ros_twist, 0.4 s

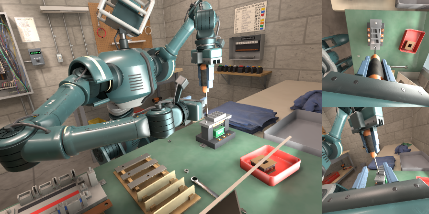R 398 -74 220, -4 100 -5, 100 4 0, 44. L 390 26 252, -1 0 -100, 87 -50 0, 33. Base. Camera 643 -582 401, -58 75 -33, 81 58 -10

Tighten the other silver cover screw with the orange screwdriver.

right_twist: {linear: {x: 0.000, y: 0.000, z: 0.000}, angular: {x: 0.00, y: 0.00, z: 0.00}}
right_gripper: {position: 0.044}
left_twist: {linear: {x: -0.007, y: -0.013, z: -0.051}, angular: {x: -0.02, y: -0.01, z: -0.06}}
left_gripper: {position: 0.000}
cmd_vel: {linear: {x: 0.000, y: 0.000}, angular: {z: 0.000}}
